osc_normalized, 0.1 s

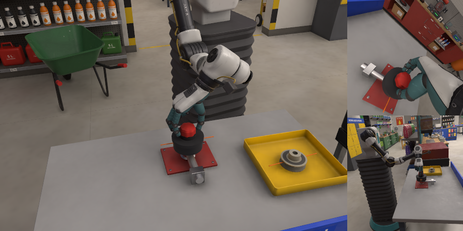R 484 -347 121, 0 1 -100, -12 -99 -1, 52, tips 14 13 124, 24 80 125, 6 80 125, -10 41 58, -22 41 53. Base. Camera 1110 -629 638, -77 29 -56, 38 93 -3

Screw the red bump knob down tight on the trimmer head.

[-0.006, -0.001, -0.002, 0.003, -0.005, 0.298, -0.13, 0.000, 0.000, 0.000, 0.000, 0.000, 0.000, 0.000, 0.000, 0.000, 0.000, -0.007, 0.001, 0.005, -0.007, 0.002, 0.000, 0.000, 0.000]
